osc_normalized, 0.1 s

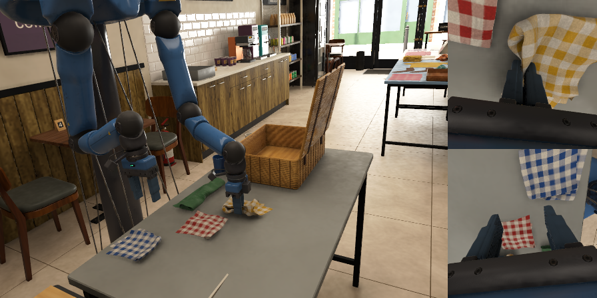R 311 -260 985, 9 0 -100, -100 0 -9, 61. L 467 18 821, 0 3 -100, -8 100 3, 8. Base. Camera 997 -924 1451, -49 80 -34, 87 49 -7

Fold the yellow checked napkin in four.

[0.000, 0.000, 0.000, 0.000, 0.000, 0.000, -0.30, -0.003, 0.008, 0.030, -0.012, 0.002, 0.000, 0.93, 0.000, 0.000, 0.000]
